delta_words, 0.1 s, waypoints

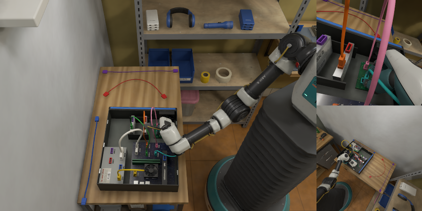R -3 1165 698, -30 95 9, 19 -3 98, 0, tips 14 36 125, 16 56 125, 7 45 63, -10 43 56, -22 42 51. Base. Camera 1215, 0 81 59, 100 0 0

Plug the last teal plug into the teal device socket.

R left 2 up 2 away 1 ccw 1t502514496i502488496m500500500r500501500l501499501 B500499499
